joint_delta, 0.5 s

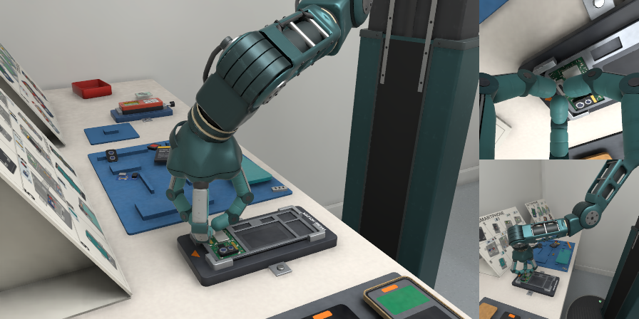R joints -19 23 61 -40 -87 -83, 499 68 31, 1 1 -100, -26 97 0, 10, tips 0 -12 137, 12 7 137, -12 7 137. Torso joints 814. Base. Camera 807 496 369, -59 -70 -40, -76 65 0

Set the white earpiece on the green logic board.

R495511467499521513490t500503498i495497496m505497497 B500500500
